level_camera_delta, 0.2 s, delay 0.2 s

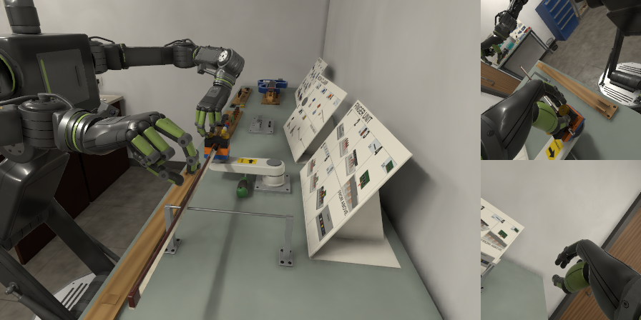R -82 199 389, 70 69 -18, 67 -72 -18, 20, tips 15 29 124, 23 64 125, 7 65 125, -10 40 66, -22 39 59. L -94 301 860, 0 100 0, 51 0 86, 24, tips 16 -28 124, 24 -66 125, 6 -68 125, -10 -40 60, -22 -40 55. Base. Camera 470, 1 42 91, 100 -1 0

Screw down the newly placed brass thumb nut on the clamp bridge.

R500501499500500500500t500500500i500499500m500500500r500500500l500500500 L499499499499449500502t499502500i500499500m500499500r500500503l500500504 B500500500
